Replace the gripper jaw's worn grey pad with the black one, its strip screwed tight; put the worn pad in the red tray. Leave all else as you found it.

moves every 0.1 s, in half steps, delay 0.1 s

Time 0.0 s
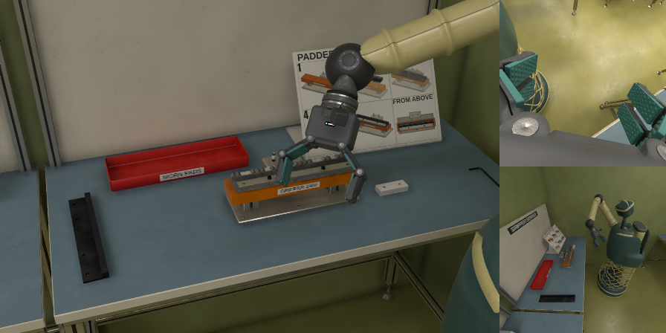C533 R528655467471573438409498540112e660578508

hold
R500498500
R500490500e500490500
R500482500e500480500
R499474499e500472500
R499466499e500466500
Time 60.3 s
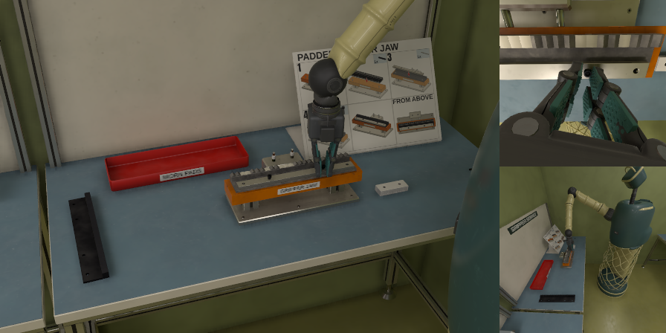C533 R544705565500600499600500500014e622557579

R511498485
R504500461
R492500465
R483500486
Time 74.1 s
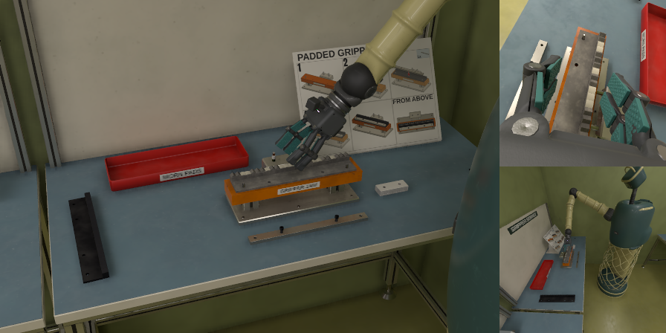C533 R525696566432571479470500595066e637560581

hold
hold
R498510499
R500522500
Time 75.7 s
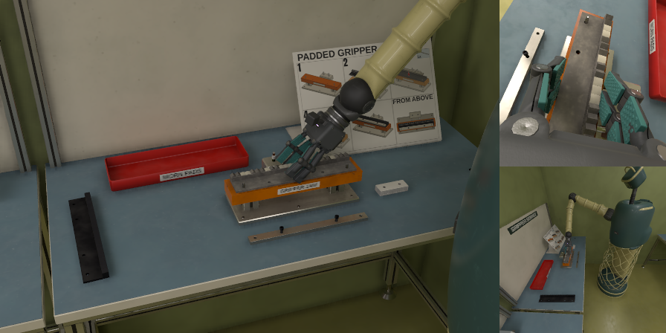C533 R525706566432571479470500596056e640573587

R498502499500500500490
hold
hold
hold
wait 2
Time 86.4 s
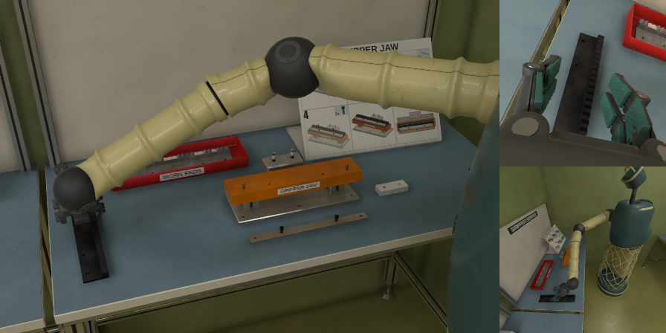C533 R402712534476571567594500533067e521621521

R502534504
R501546505
R500546504
R499538502
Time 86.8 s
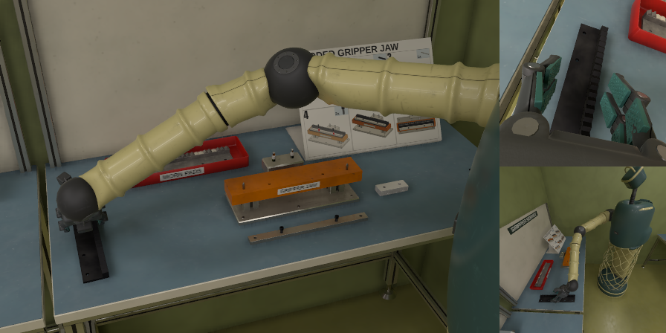C533 R402721535477571567594500533067e521626520

R500528500
R503522499
R501512498
R500504500
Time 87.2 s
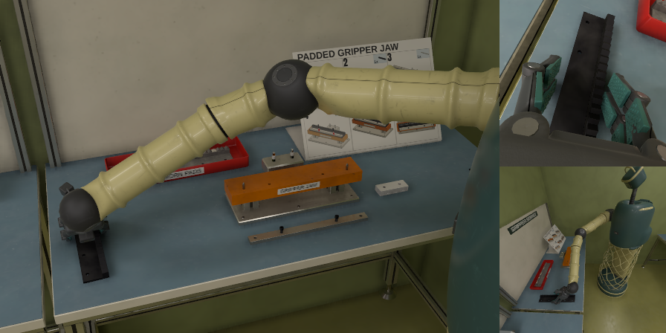C533 R402726535476571567594500533067e521631518

hold
R500504500500500500490
R500504500500500500490
R500504500500500500490
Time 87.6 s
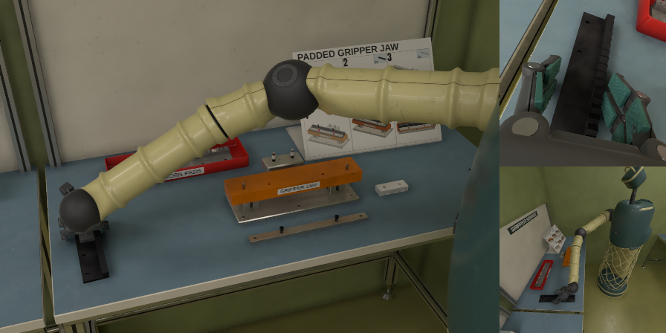C533 R402726535476570567594500533064e521631518

R499506502498500499460
R499506502498500499490
R499506502500500500460
R500506500500500500490
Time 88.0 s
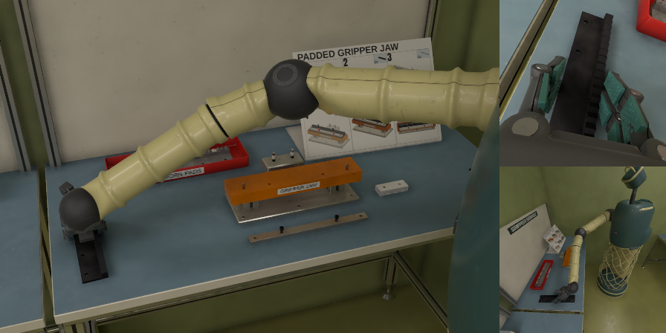C533 R402726535476571566594500533056e521631518

R500500500500500500490
R499490502500500500490
R499474502
R500458500
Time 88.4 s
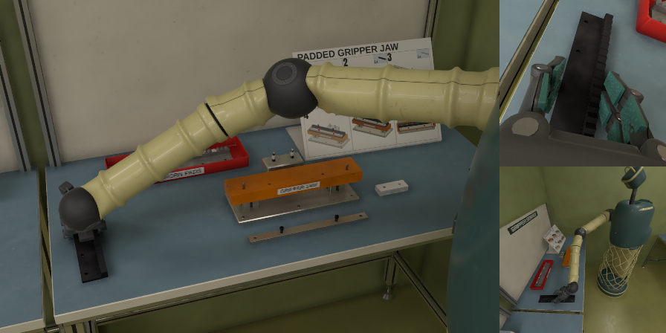C533 R402725535476571567594500533056e521631518

R503460499
R501474498
R498488499
hold
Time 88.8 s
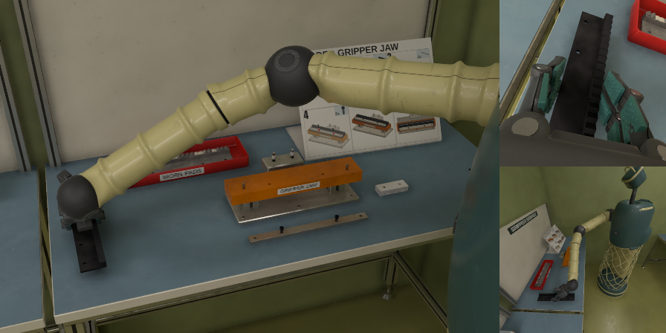C533 R402718535476571566594500533056e521625520

hold
hold
R503486499
R501470498
R500442500
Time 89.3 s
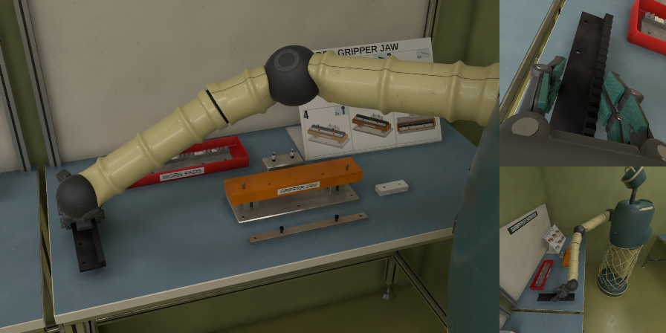C533 R402717535476571567594500533056e521625521

R502418501
R510404503500498500500
R520404505500494500500
R549428515501484498500
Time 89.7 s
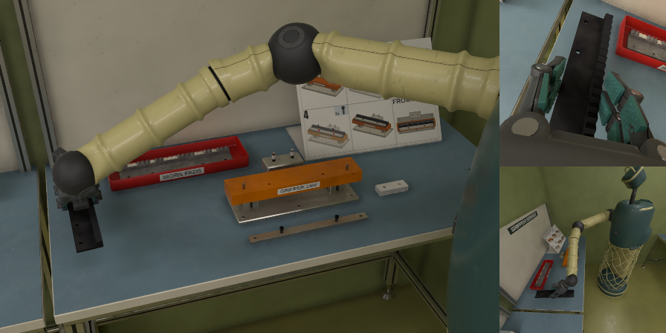C533 R403702535475571566594500534056e523613525

R579458523499472497500
R599482529498466499500
R603494529498464499500
R602500527498464499500
